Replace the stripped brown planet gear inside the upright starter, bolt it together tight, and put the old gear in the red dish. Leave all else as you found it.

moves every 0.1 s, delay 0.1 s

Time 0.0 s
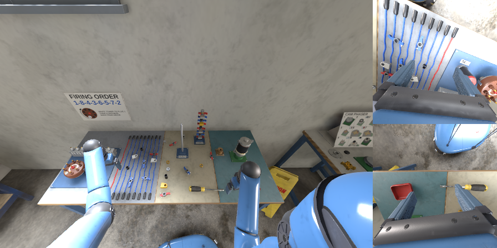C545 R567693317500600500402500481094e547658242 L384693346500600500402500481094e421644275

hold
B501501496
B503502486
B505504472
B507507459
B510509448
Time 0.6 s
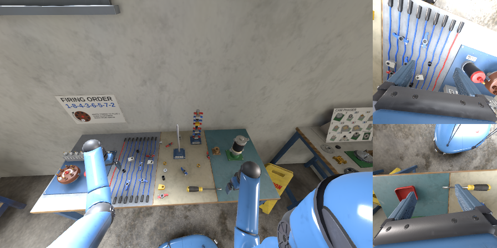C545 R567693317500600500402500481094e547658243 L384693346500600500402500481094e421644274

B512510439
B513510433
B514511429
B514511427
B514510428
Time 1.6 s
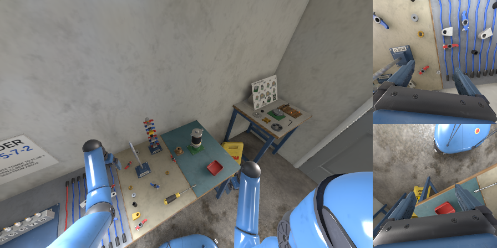C545 R567693316500600500402500481094e547658242 L384694346500600500402500481094e421644274

B502502486
hold
hold
hold
hold
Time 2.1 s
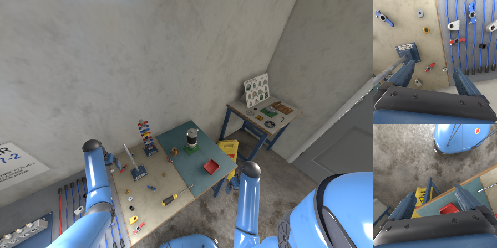C545 R567693317500600500402500481094e547658243 L384693346500600500402500481094e421644276

L499500501500502500460
L496500503501511502460
L493501506503522504460
L489506508504533507500
L486512510504542510460
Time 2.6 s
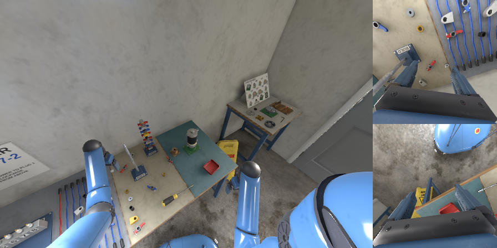C545 R567693317500600500402500481094e547658242 L382694348496600503400496505073e421644275

L485516512503546512470
L485518512502546513500
L485519512500546514500
L485519512499546515500
L485519512498546516500
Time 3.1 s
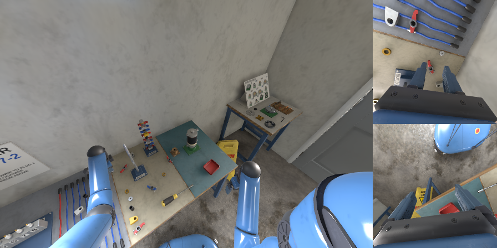C545 R567693317500600500402500481094e547658242 L374704354481597516443476578036e422645274

L486520511497546517500
L486521511496545519500
L486522511495544520500
L486523511494543520500
L486524511493541520500
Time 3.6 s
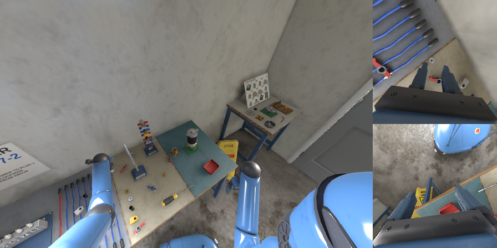C545 R567693317500600500402500481094e547658243 L366716361469590531531479593036e421645274

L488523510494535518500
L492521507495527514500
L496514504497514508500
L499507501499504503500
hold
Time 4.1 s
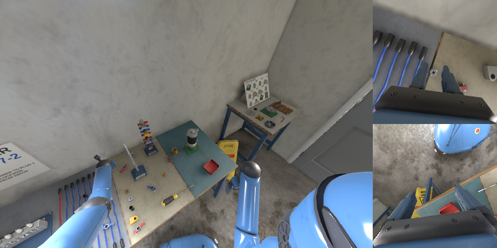C545 R567693317500600500402500481094e547658242 L361726365464585539574500568036e417640279

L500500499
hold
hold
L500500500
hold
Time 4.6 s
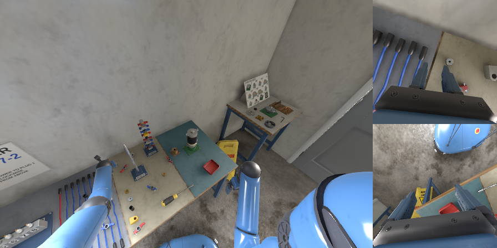C545 R567693317500600500402500481094e547658242 L361726365464585539574500568036e417640280

hold
B505499500
B513498500
B521497500
B526497500
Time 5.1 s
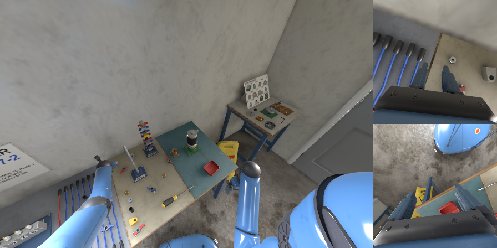C544 R567693318500600501402500481094e547658243 L361726366464585539574500568036e417640281

B528497500
B526497500
B519498500
B510499500
hold
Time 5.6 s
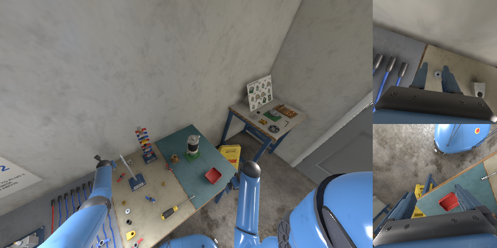C545 R567694316500600500402500481094e547658240 L361727364464585538574501568036e417640277

hold
hold
hold
hold
hold
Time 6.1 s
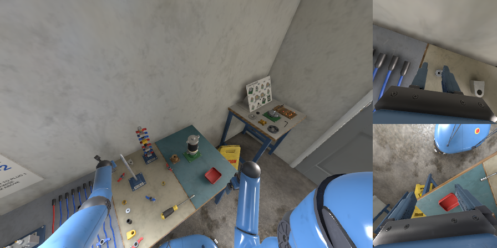C545 R567693317500600501402500481094e547658243 L361726365464585539574500568036e417640281

hold
hold
hold
hold
L506504503500503500500
